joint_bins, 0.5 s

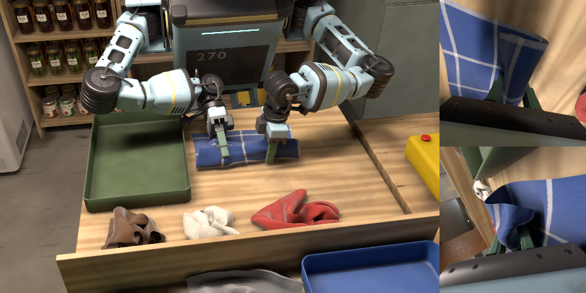R joints 112 26 -110 133 10 -97 20, 480 -65 32, 87 9 -48, -48 0 -87, 25. L joints 104 25 -76 104 79 -95 -13, 475 57 21, -1 -11 -99, 100 1 -1, 36. Torso joints 367. Base. Camera 1441 -201 832, -78 10 -62, 14 99 -1

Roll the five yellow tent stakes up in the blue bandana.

129 128 129 130 129 127 128 97 128 128 128 128 128 128 128 62 128 128 128 128
